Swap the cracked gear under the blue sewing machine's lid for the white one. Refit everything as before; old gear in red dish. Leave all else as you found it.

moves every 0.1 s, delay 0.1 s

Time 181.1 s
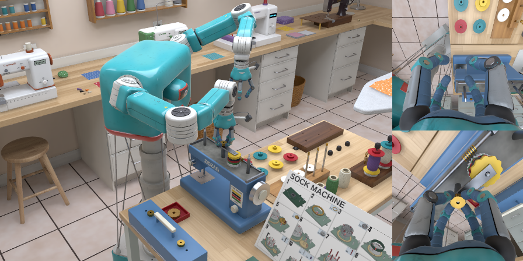C528 R528692586500600500416500446020t500484623i517500623m500517622r484500623e491639524 L548671647500600500599500486041t500527623i528500624m500473623r472500623e556605718

R499498500500555500500
R498498500500556500500t500514492i482499490r519499490
R498498500500555500500i482499490r519499490
R498498500501555500500i482499490r519499490
R498498500501555500500i482498491r519499490
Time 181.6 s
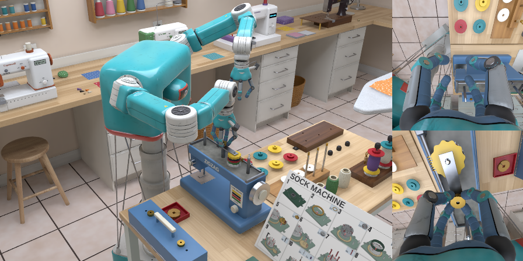C528 R528692586500600500411500545020t500484623i517500622m500517622r484500623e491638524 L548671647500600500599500486041t500527623i528500624m500473623r472500623e556605718

R498498500500556500500t500514493i482498491r519498490e499495499
R499498501500556500500i482498491r519498490
R499498501500555500500i483498490m499483491r519498489
R499498501501551500500i482498490r519498490
R499498501500533500500i482498490m499483491r519498490
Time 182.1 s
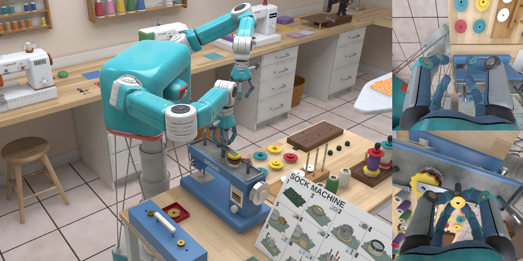C528 R528692586500600500494500600020t500484623i517500623m500517622r484500623e491637523 L548671647500600500599500486041t500527623i528500624m500473623r472500623e556605718

Ri482498490m499483491r519498489
Ri482498490m499483491r519498489
Rt500514492i482498490m499483491r519498489
Rt500511495i486498493m499487494r514498493
R499498501500499500500t500504498i495499498m500495498r505499498
R499498501500496500500t500499500i501500500m500501500r499500500
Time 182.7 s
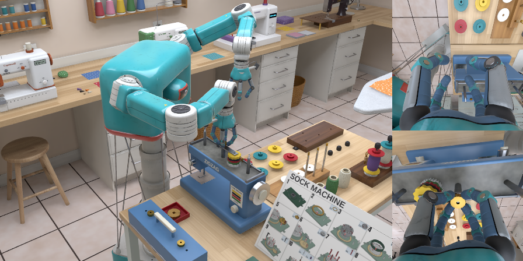C528 R528692586500600500522500597020t500484623i517500623m500517622r484500623e491637524 L548671647500600500599500486041t500527623i528500624m500473623r472500623e556605718

R499498501500487500500t500498500i502500500m500502500r498500500
R499498501500477500500t500497500i503500500m500503500r497500500
R499499500500462500500t500496500i504500500m500504500r496500500
R499499500500450500500t500495499i504500500r496500500
R499499500500445500500
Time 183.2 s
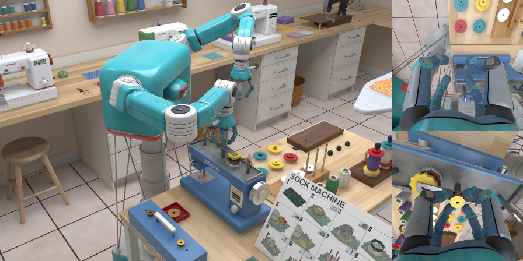C528 R528692586500600500486500599027t500480623i520500623m500521623r480500623e491638524 L548671647500600500599500486041t500527623i528500624m500473623r472500623e556605718

R499499500500444500500t500499500
R499499500499444500500
R499498500499444499500
R499498500500444499500e500499500
R499499500500443500500
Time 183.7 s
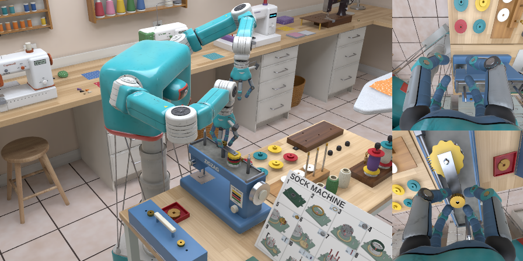C528 R528692586500600500404500528032t500477623i523500623m500523623r477500623e491639524 L548671647500600500599500486041t500527623i528500624m500473623r472500623e556605718

R499499500499443500500
R499499501499444500500
R499498501500444500500
R499498500500444500500
R499499500500444500500
